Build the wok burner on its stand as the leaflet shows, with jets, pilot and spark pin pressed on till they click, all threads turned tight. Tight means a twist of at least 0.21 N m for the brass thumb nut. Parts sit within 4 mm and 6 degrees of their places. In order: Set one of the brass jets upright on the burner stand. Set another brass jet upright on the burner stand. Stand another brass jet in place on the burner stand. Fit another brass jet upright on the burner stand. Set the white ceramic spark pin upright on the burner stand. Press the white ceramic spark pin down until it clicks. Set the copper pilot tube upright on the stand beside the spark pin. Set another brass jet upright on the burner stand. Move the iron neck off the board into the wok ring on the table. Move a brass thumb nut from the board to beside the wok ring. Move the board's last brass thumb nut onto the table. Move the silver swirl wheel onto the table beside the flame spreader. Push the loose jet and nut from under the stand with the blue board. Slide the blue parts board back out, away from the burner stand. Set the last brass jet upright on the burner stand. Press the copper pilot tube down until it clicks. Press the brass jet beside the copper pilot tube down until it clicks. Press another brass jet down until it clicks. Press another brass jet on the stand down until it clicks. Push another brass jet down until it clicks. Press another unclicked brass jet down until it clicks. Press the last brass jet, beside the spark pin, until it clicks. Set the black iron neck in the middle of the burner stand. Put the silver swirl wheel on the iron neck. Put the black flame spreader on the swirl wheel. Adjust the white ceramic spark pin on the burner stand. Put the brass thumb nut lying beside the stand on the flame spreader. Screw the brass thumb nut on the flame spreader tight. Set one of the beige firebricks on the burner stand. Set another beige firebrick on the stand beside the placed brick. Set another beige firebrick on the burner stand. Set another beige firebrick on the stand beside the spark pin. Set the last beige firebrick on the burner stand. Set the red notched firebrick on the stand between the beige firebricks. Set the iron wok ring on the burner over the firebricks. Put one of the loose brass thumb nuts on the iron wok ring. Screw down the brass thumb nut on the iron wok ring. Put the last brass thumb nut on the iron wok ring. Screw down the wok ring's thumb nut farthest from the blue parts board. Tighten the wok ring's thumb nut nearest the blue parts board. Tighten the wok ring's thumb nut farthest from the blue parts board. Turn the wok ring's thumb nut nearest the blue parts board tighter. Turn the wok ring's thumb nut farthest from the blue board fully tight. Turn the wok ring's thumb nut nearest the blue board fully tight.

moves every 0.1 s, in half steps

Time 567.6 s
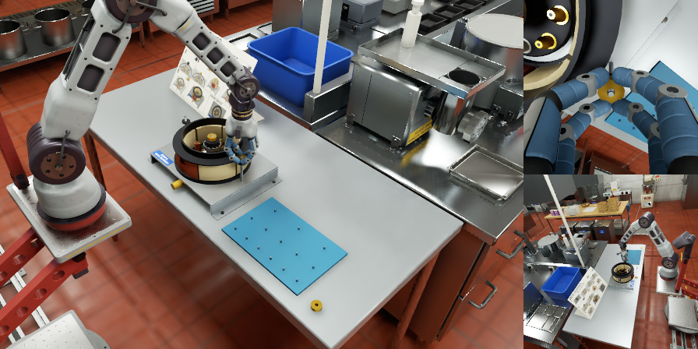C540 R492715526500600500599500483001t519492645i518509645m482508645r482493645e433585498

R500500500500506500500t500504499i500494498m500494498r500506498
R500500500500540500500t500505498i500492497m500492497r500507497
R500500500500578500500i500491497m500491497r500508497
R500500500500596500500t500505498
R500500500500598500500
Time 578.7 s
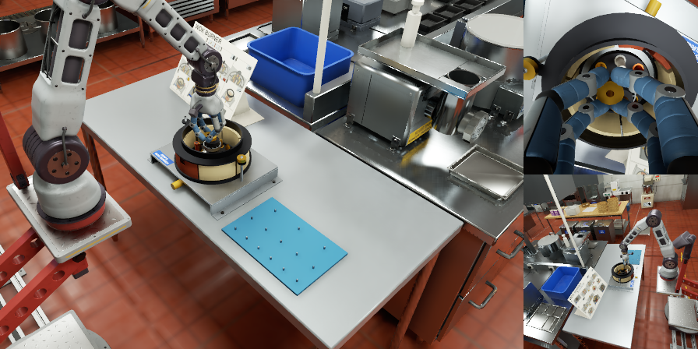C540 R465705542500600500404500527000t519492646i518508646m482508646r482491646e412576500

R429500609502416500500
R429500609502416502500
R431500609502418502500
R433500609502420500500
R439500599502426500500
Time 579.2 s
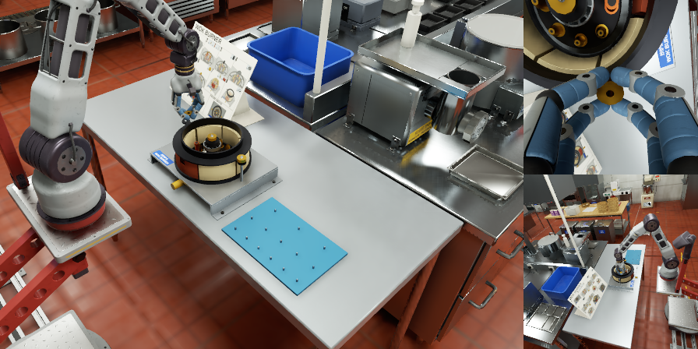C540 R446705571500600500412501452000t519492646i518508646m482508646r482491646e407579513

R448504582500438500500
R468516552500460500500
R486526523502480502500
R498520506
hold
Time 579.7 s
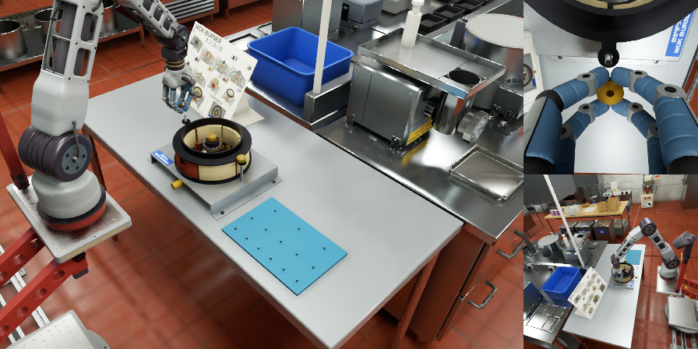C540 R438709583500600501433500426000t519492646i518508646m482508646r482491646e406582522

hold
hold
R507500491
R517502485500500498500
R523506480
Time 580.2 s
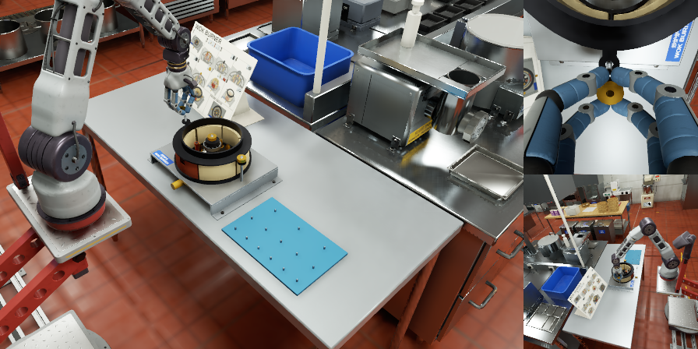C540 R440709581500600501432501426000t519492646i518508646m482508646r482491646e407582521

R521512482
R513516489
R506518496500502498500
R502518498
R500518500
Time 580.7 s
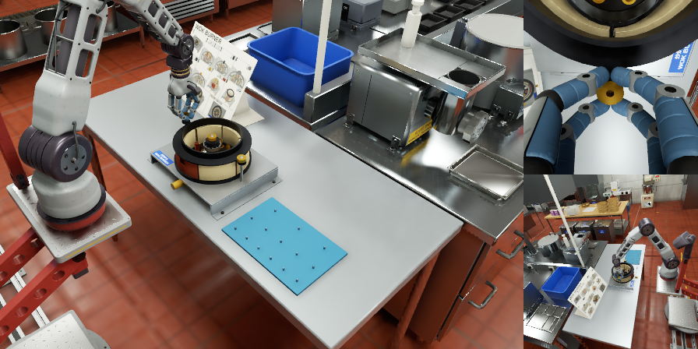C540 R443714579501600501432502427000t519492646i518508646m482508646r482491646e409583522

hold
hold
R500500500
hold
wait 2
R500502500
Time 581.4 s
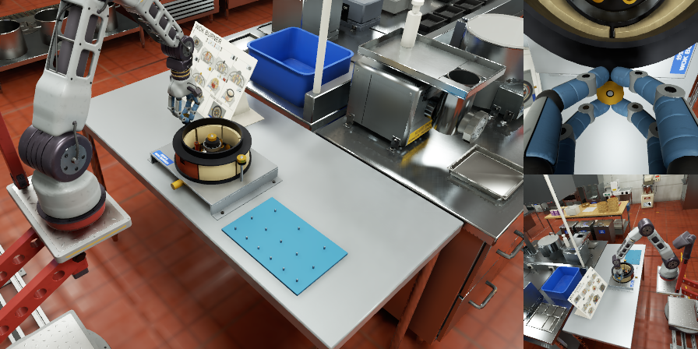C540 R443715579501600501432502427001t519491646i518508646m482508646r482491646e409584523

R500504500
R500504500m500501500
R500502500500506500500
R500500500500546502500
R500500502498588502500m500499500r500501500
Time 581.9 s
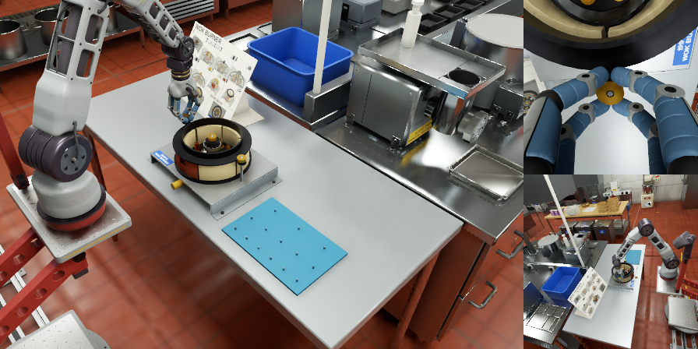C540 R443715579501600501417501444001t519491646i518508646m482509646r482491646e410584523

R500500502498608502500t499501500i500498500m500498500r500502500
R500500500498612502500t499502499i500498499m500497499r500503499
R500500500500614500500r500502499
R500500500500614500500t500501499m500498499
R500500500500614500500i500499500m500499500r500501500
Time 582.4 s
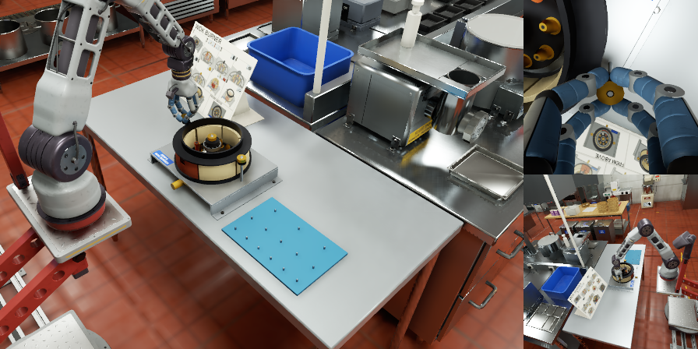C540 R443715579500600500410500543001t519491646i518507645m482508646r482492646e410584523

R500500500500614500500t500501500r500501500
R500500500500614500500t500503500i500497499m500496499r500503499
R500500500500614500500t500503499m500495498r500504498
R500500500498612500500t500502499i500498499m500497499r500503499
R500500500498612500500i500499499m500498499r500502499
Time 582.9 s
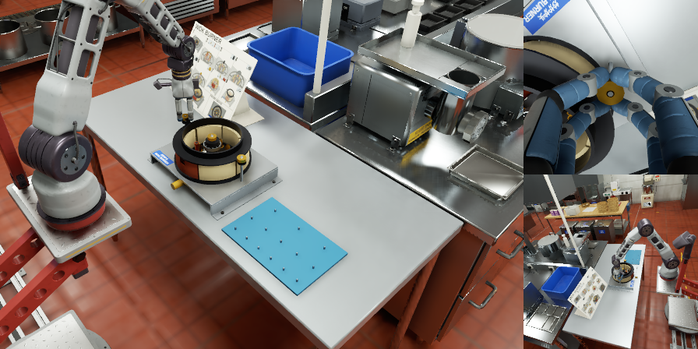C540 R443715579500600500491500600000t519492646i518507645m482508646r482492646e410584523

R500500500500614500500m500499500r500501500
R500500500500614500500t499500500i500500501
R500500500500614500500m500499500r500501500
R500500500500614500500r500500499
R500500500500612500500i500501500
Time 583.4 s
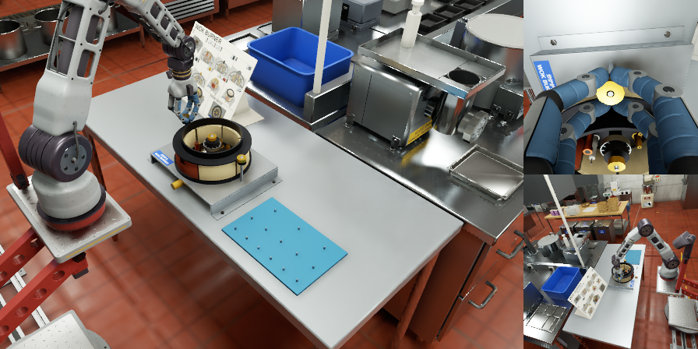C540 R443715579500600500582500557001t518491646i518507646m482509646r482492646e410584523

R500500500500612500500m500500499
R498500500500614500500r500500501
R498500500500614500500
R500500500500614500500m500499500
R500500500500614500500
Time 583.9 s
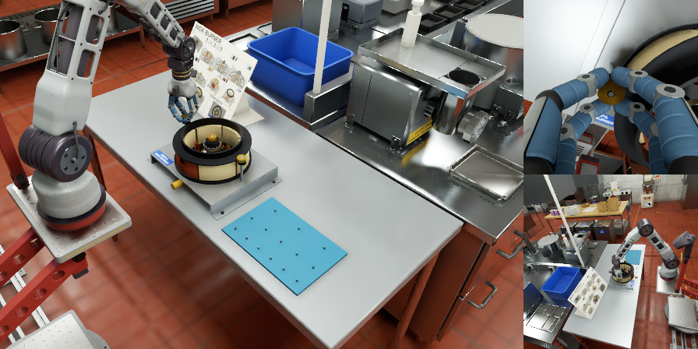C540 R443715579500600500591500458001t518491646i518508646m482510646r482492646e410584523

R500500500498614500500
R500500500498612500500r500499500
R500500500500612500500
R500500500500614498500
R500500500500614500500
